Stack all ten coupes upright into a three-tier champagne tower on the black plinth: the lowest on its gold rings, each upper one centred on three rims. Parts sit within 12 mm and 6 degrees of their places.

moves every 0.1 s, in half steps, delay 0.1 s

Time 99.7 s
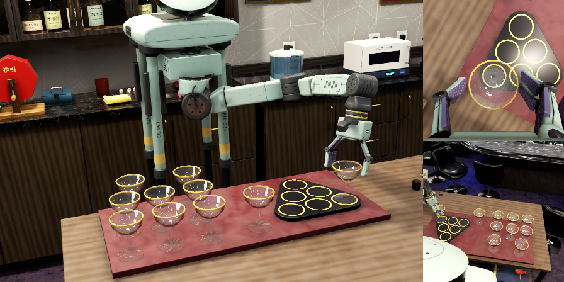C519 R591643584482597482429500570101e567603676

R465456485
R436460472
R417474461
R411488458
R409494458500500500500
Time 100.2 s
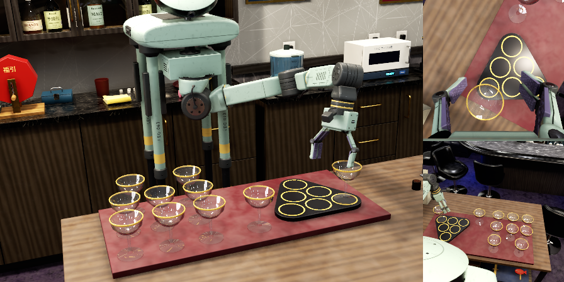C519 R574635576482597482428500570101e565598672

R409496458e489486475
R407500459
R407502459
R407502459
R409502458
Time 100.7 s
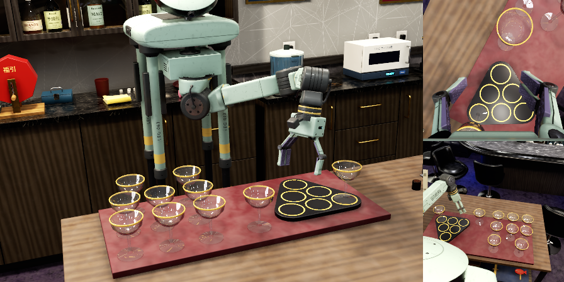C519 R549635564482597482428500570101e562595664

R409504458
R413504459
R425502467
R438502472
R456502481
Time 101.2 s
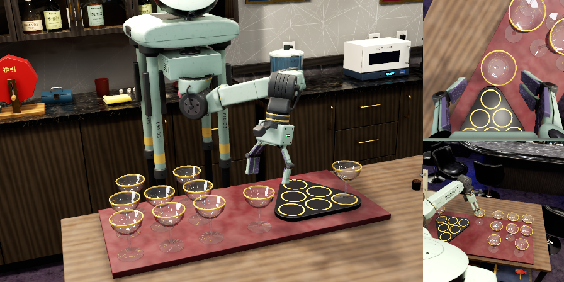C519 R527636554482597482428500570101e556594652

R471502487
R487500494
hold
hold
R500516500
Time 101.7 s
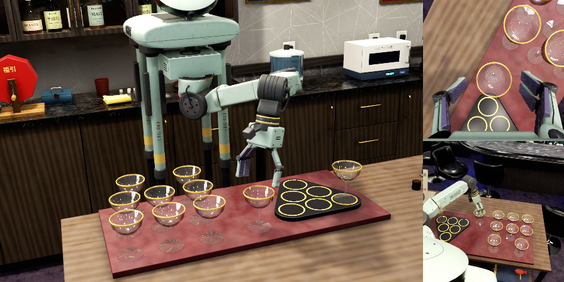C519 R523636552482597482428500570101e555594650

R497534501
R498544499
R500546500
R500538500
R500526500
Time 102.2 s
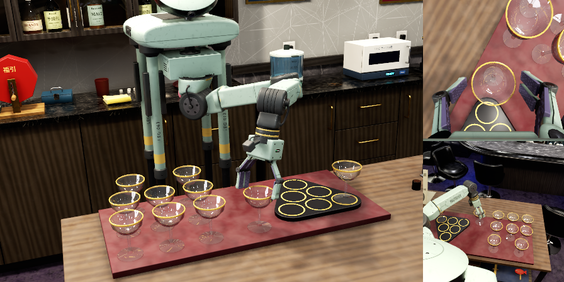C519 R523646552482597482429500570101e556599650

hold
R502504501
hold
R500500500500500500477
hold
hold
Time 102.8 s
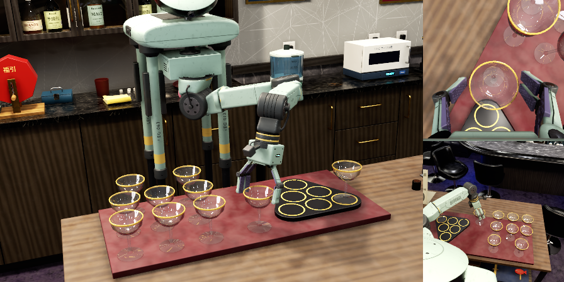C519 R523648552482597481429500570098e557600651

hold
hold
hold
hold
R500500500500500500494
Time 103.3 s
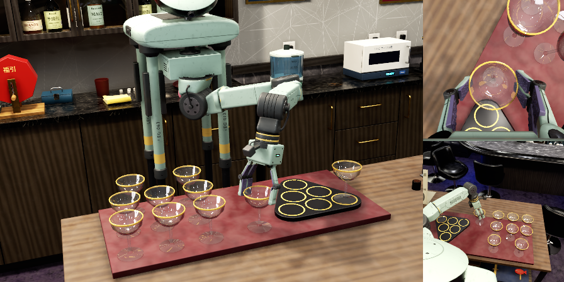C519 R523648552482597482429500570082e557600651

R500496500
R500486500
R500474500
R500462500
R500460500
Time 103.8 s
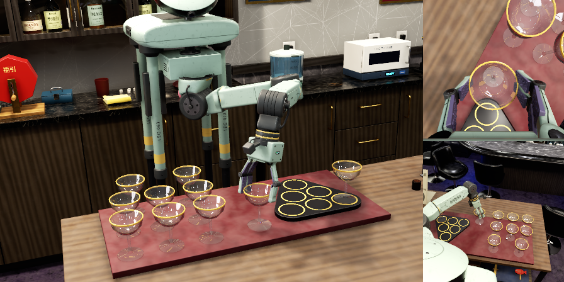C519 R523644553482597482429500570082e556597650

R500466500
R500478500
hold
hold
hold
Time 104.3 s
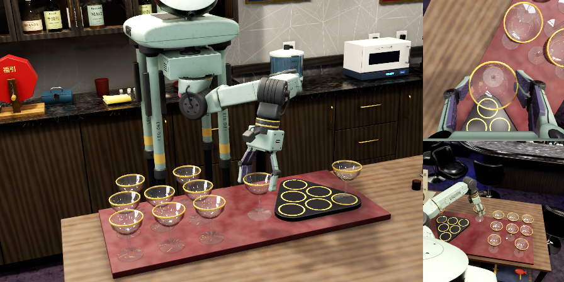C519 R523638552482597482429500570082e555595650

R514498508
R531496518
R555494529
R571494538
R583494545
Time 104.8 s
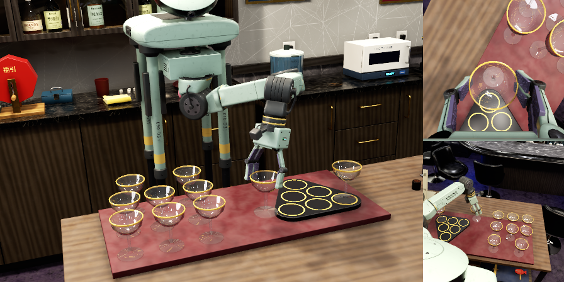C519 R532637557482597481429500570082e559595657

R589494551
R590494549
R586496547
R578502541
R573508539
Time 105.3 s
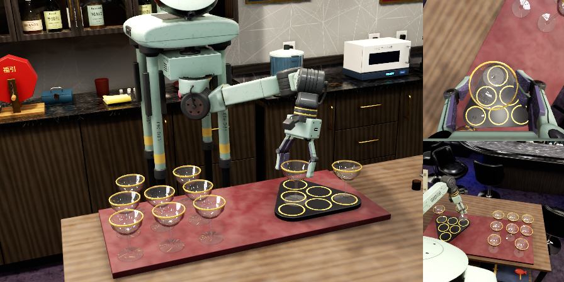C519 R555636570481596481429500570082e565597671

R559514530
R547520523
R532526516
R518528508
R510524502
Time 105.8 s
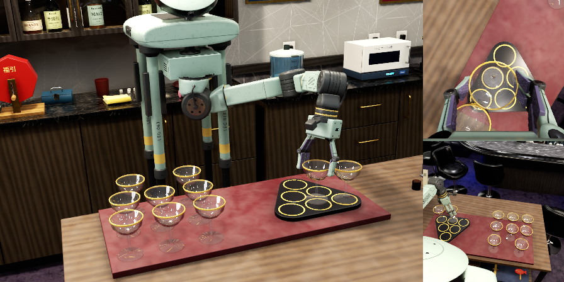C519 R568642577482597482429500570082e567601676

R504518502500500500519
hold
R500502500
hold
hold
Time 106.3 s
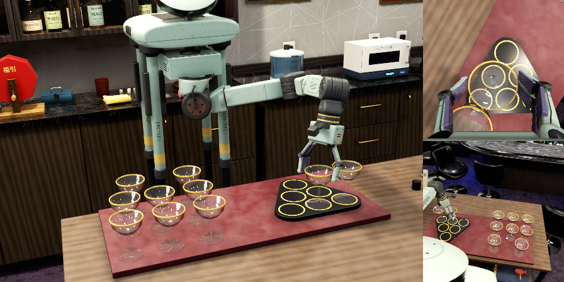C519 R569645577482597481429500570101e567603676

hold
hold
hold
R499480502
R491460500
R460456496500498500500
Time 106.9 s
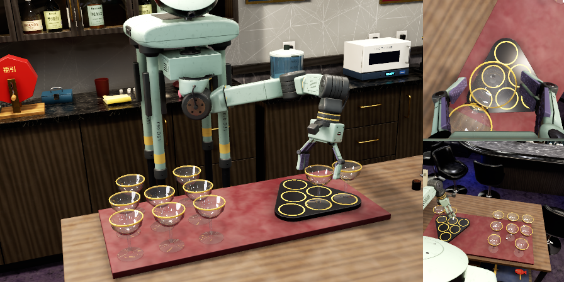C519 R568641577482597481429500570101e567600676

R428464490500494500500
R408476490501494498500
R397484489500492500500
R397492489500492500500
R398498488499492502500
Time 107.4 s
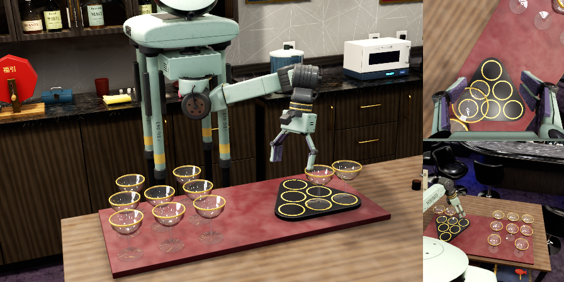C519 R544634574484597480424501565101e565594674

R398500488499490502500
R397502489500490500500
R396502489502490501500
R396502489501490503500
R398502488499490502500
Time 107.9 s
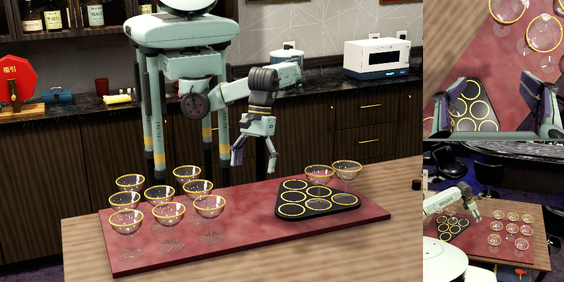C519 R516635571486597479418500557101e560589666

R397502489499490502500e479500449
R399502490500492500500e478506446
R404504490500494500500
R415502490500494500500e471492452
R429502493499494502500e479516454
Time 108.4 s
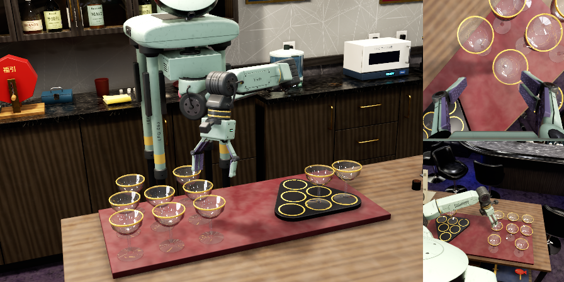C519 R489636568488597478414500550101e553587652

R450502495e489522466
R467502496
R486500498
hold
hold
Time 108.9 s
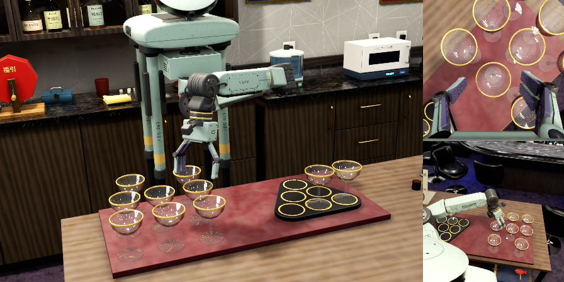C519 R481636567487597477413500549101e550589646

R498516499
R498532499
R500544500
R502546501
R500538500
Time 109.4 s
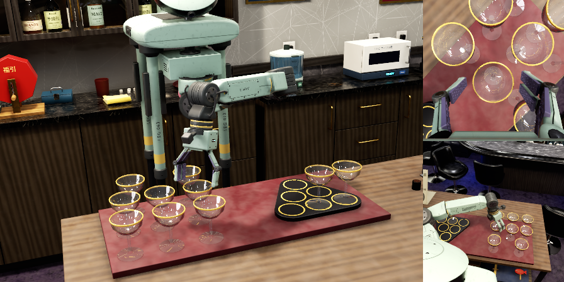C519 R481643567487597478413500549101e551592646

R500524500
R500512500
hold
hold
R500498500500500500477
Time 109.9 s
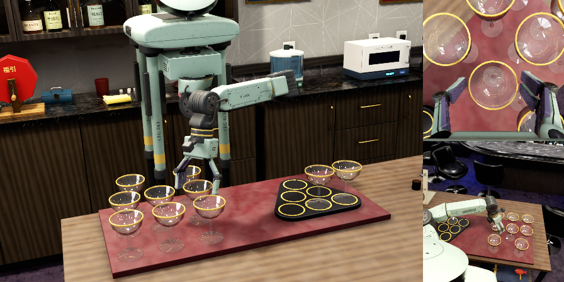C519 R481648567487597477413500549101e552594646

hold
hold
hold
hold
hold
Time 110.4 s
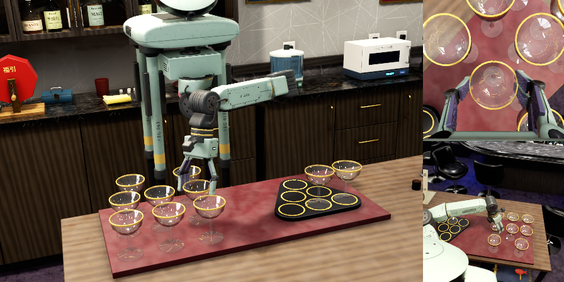C519 R481648567487597477413500549081e552594646

hold
R500492500500500500496
R500480500
R500468500
R500460500
R500462500
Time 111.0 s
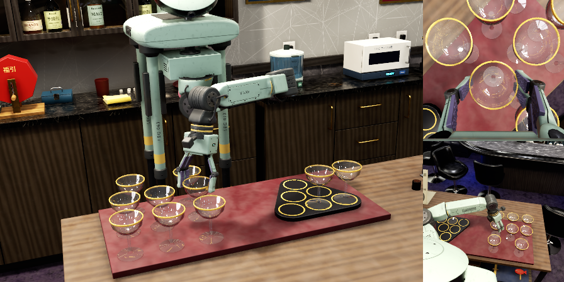C519 R481643567487597477413500549081e551592646

R500472500
R500484500
hold
hold
hold
R515492506500498500500
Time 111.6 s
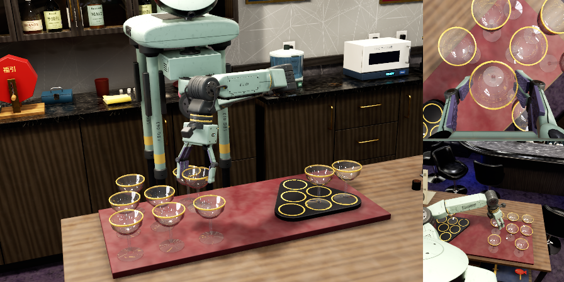C519 R481638567487597477413500549081e551590646

R536486514500494500500
R558478522500492500500
R575472529500490500500
R588466533500488500500
R594466535500486500500
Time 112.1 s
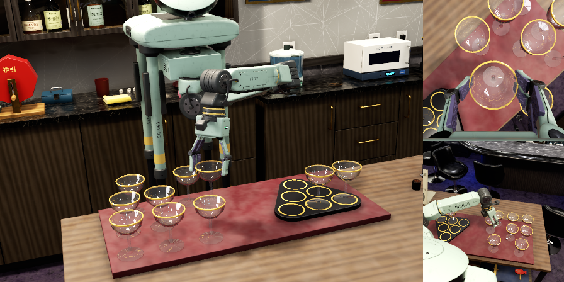C519 R495633573489596476410500543081e558589659

R596466536501482498500
R597466537503482499500
R596464536502482501500
R596466536500480500500
R596466536501480498500
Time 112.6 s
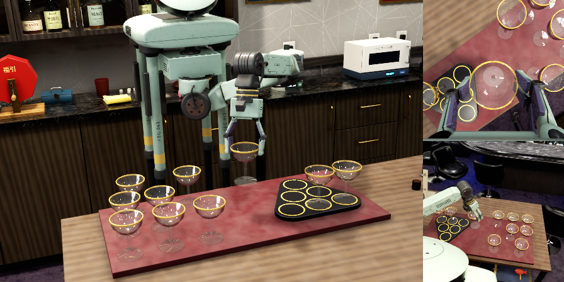C519 R521623583492596475404499528081e563587679

R596466536501480498500
R596466536500480500500
R598464535500478500500
R596466536501480498500
R594468535501480498500
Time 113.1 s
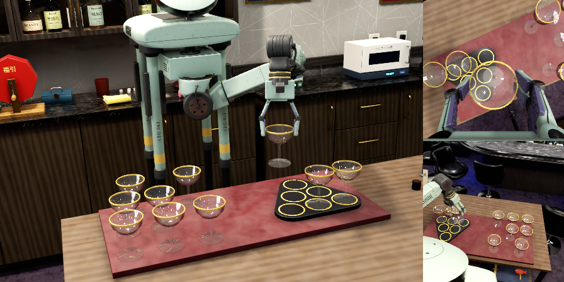C519 R548614593497596474400499509081e564586693

R595486533501482498500
R590514529500482500500
R574550520500484500500
R551578509501486498500
R529588500501488498500
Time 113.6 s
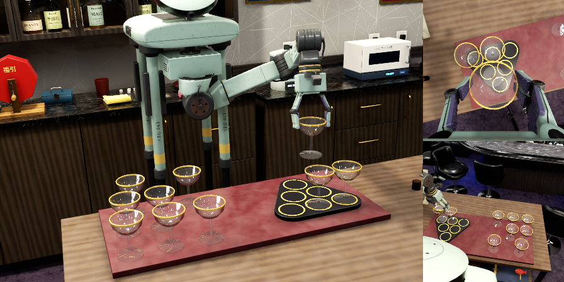C519 R571618600501597474400499492081e566591701

R517584497500490500500e512544512
R510572498500494500500e511542505
R506562496500496500500e507532503
R502550495
R499540497
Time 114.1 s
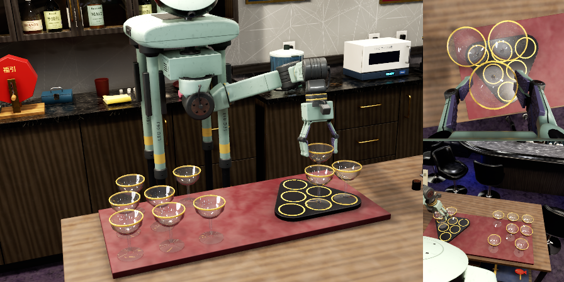C519 R574639599504597475401500485081e568600703

R499530497
R501520498500500500520
R500510500
hold
R500500500
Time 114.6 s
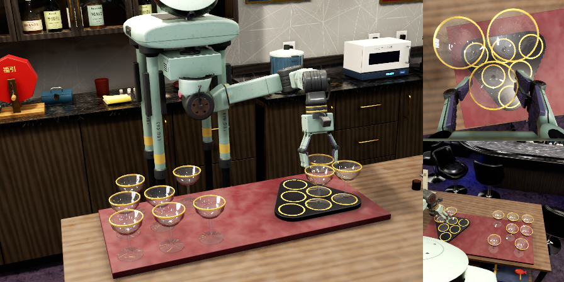C519 R574645599504597475401500485089e569603703

hold
hold
hold
hold
R498478499
R491458500500502500500
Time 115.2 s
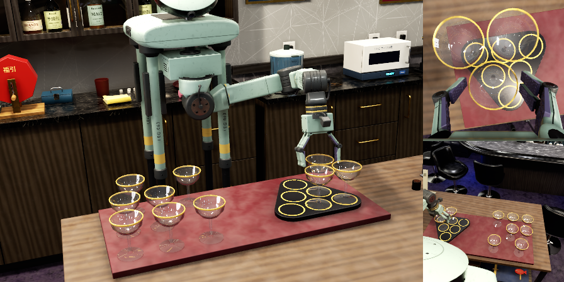C519 R574644599504597475401500485101e569602703

R461456500500508500500
R429466497500514500500
R408476496500522500500
R398486498500526500500
R392494498500530500500
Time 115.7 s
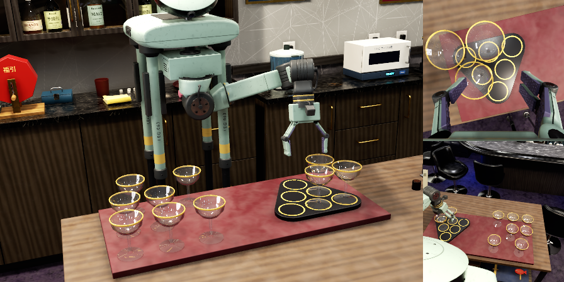C519 R558635598501597474400500499101e568597701

R394498497502534501500
R392500496501536503500
R394502497499536502500
R392502498499538502500
R392502496502538501500
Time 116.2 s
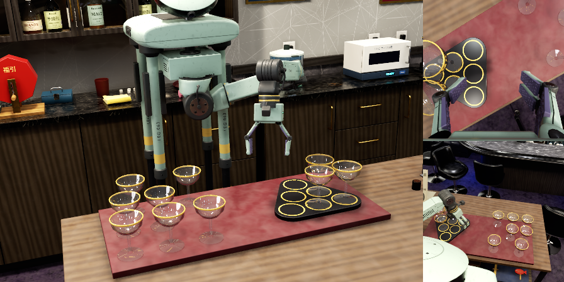C519 R529634598493597475405501530101e568597692

R397504496502536501500
R394504497499536502500
R396502498499536502500
R393502499500534500500
R396502498500532500500
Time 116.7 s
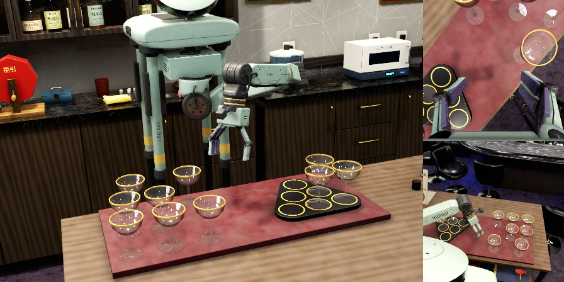C519 R499635597485597479421500561101e565595675

R399502497501528503500
R409502497501524503500
R424502499499518502500
R446502498499512502500
R463502499499508502500
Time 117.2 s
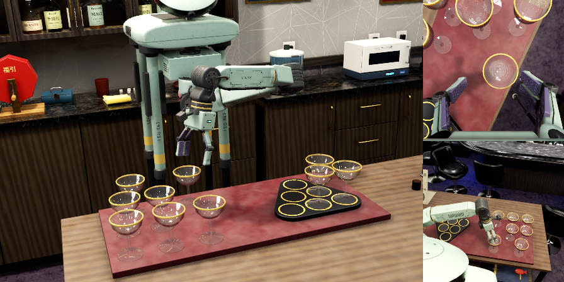C519 R477636596481597483435500576101e559592660

R485500500
R496500500
R500500500500500500500
hold
R502502501
R500516500
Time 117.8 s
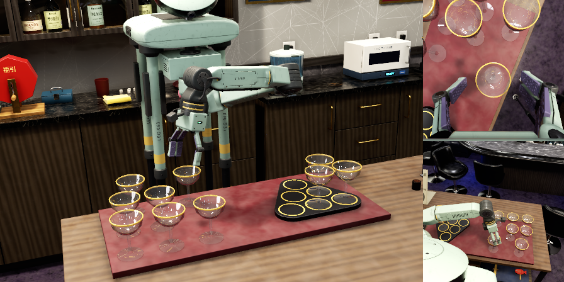C519 R472636596480597484438500579101e557592657

R500532500
R500542500e506524496
R500544500
R500536500
R500526500
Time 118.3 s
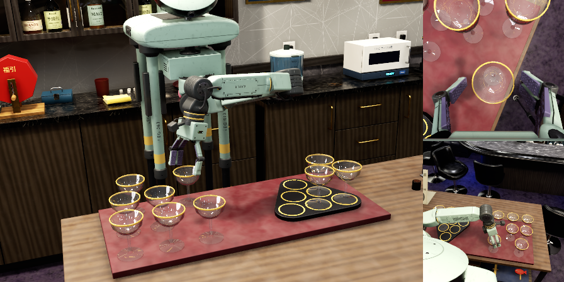C519 R472645596480597484438500579101e559597656

R500512500
hold
hold
R500500500500500500477
hold
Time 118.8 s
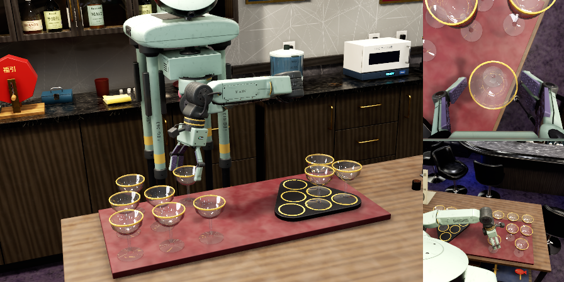C519 R472648596480597484438500579101e559597656

hold
hold
hold
hold
R500496500
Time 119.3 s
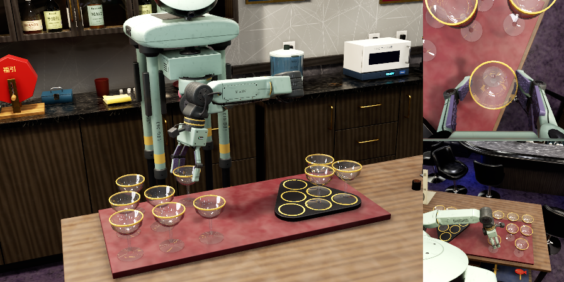C519 R472648596480597484438500579082e559597656

R500486500500500500495
R500474500
R500464500
R500460500
R500466500
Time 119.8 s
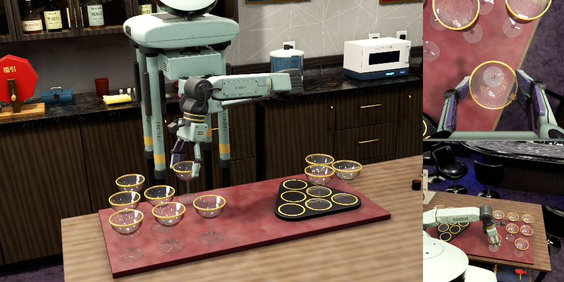C519 R472643596480597484438500579082e558595656

R500478500
R500490500
hold
hold
R515498500500502500500
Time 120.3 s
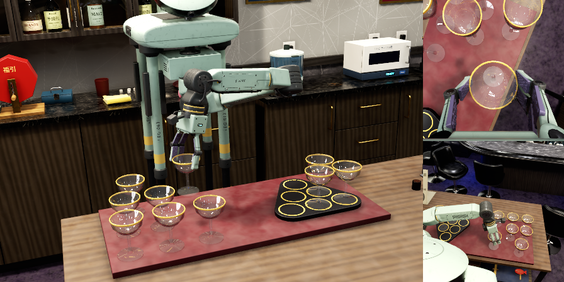C519 R472638596480597484438500579082e558593656

R535498500500506500500
R558496497500512500500
R574496496500516500500
R589496498500520500500
R596496497500524500500
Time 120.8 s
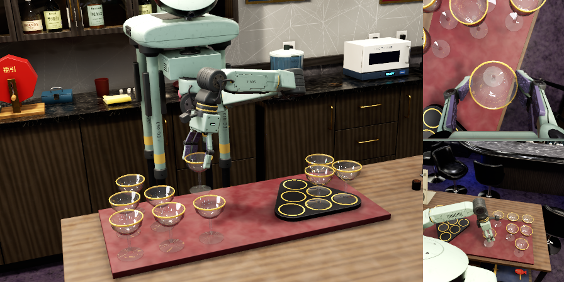C519 R484637595478597486445500584082e562598663

R600496496501528498500
R600496496501530498500
R600496496501530498500
R600496496501530498500
R600498496501530498500e505490528
